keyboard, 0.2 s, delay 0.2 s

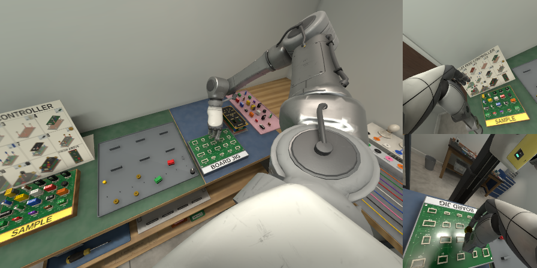R 73 549 473, -2 100 0, -8 0 -100, 5, tips 17 36 122, 18 66 123, 7 48 68, -11 47 60. L -599 220 108, 0 100 0, 63 0 -77, 104, tips 9 10 133, 25 -112 135, 6 -113 135, -11 -113 131. Base. Head -39 48. Camera 637, 0 75 66, 100 0 0

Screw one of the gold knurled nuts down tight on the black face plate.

R> d34 w29 q9 x4
